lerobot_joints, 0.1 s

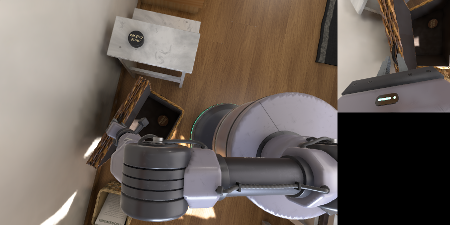R joints 35 67 104 -139 27 63, 413 -366 595, 16 -47 -87, -39 77 -50, 23. Torso joints 26. Camera 244 -240 1441, -3 -6 -100, -84 54 -1
{"j1.pos": 35.4, "j2.pos": 67.0, "j3.pos": 103.7, "j4.pos": -138.8, "j5.pos": 26.8, "j6.pos": 62.6, "grip.pos": 21, "t1.pos": 25.7}

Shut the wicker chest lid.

{"j1.pos": 36.2, "j2.pos": 69.5, "j3.pos": 100.9, "j4.pos": -139.6, "j5.pos": 26.6, "j6.pos": 62.7, "grip.pos": 21, "t1.pos": 25.7}
